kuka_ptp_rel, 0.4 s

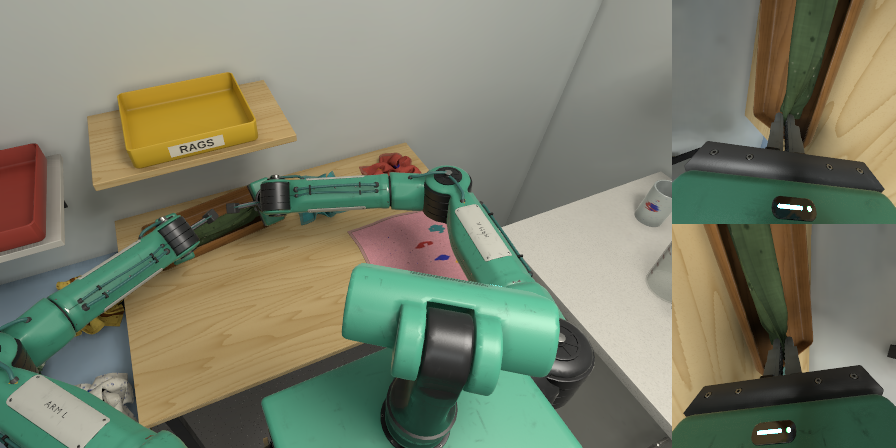R joints 86 15 -94 81 46 -64 -21, 775 21 73, 68 11 -72, 71 12 69, 4. L joints 91 44 -100 99 46 -66 -12, 740 248 72, 67 11 -73, -72 -11 -68, 4. Torso joints 629. Base. Camera -68 157 921, 61 -27 -74, -39 -92 1

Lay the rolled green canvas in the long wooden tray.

R: PTP_REL {A1 0.17, A2 -1.36, A3 0.56, A4 -3.52, A5 3.34, A6 -0.08, A7 -2.69}
R: GRIP(0.0)
L: PTP_REL {A1 0.01, A2 -0.78, A3 0.67, A4 -2.65, A5 3.05, A6 0.58, A7 -3.31}
L: GRIP(0.0)
SET_torso({t1 -6.5})
